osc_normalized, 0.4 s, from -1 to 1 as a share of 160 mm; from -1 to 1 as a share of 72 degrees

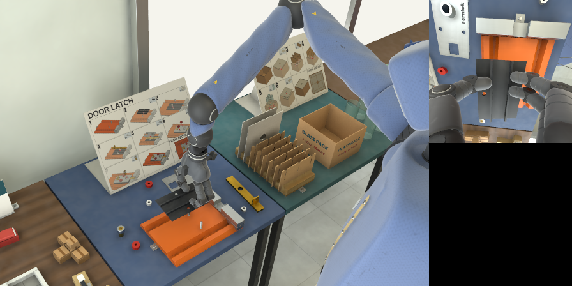R 672 -118 103, 7 2 -100, -94 33 -6, 33, tips 0 -28 159, 15 27 160, -15 27 160. Base. Camera 73 861 1283, 37 -68 -64, -85 -52 7

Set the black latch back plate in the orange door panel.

[-0.257, -0.068, -0.129, -0.005, 0.058, -0.005, 0.76, 0.000, 0.000, 0.000, 0.000, 0.000, 0.000, 0.000, 0.000, 0.000, 0.000, 0.000, 0.000]
